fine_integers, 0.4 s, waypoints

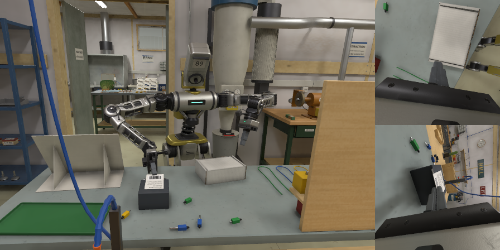R 490 -351 83, 97 -8 -22, 22 -6 97, 0. L 479 107 181, 15 -35 -93, -98 5 -17, 0. Base. Camera 1407 -537 550, -91 34 -25, 34 94 2
48968,-35072,8324,14498,12826,10673,31,47907,10698,18127,20093,-21741,5439,0,0,0,0

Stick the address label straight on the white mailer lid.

49146,-34599,13881,14628,12898,10612,0,47978,10651,18078,20094,-21741,5421,0,13,-1,2
